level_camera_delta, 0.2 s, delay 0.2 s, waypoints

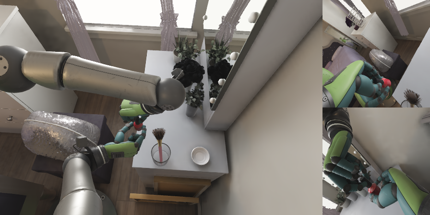R -73 598 261, 33 28 90, 94 1 -35, 14, tips 15 26 124, 16 66 125, 6 44 68, -10 40 60, -21 40 54. L -70 550 270, -4 99 -13, 89 -2 -45, 8, tips 15 -34 124, 23 -57 125, 5 -58 124, -11 -43 56, -22 -41 51. Camera 824, 1 87 49, 100 -2 0

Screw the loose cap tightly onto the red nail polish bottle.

R499499500500500501486t502521493i503477492m500500496r500501498l500501498 L500500498500573498492t503479492i498511496m500510495r501501500l500500500
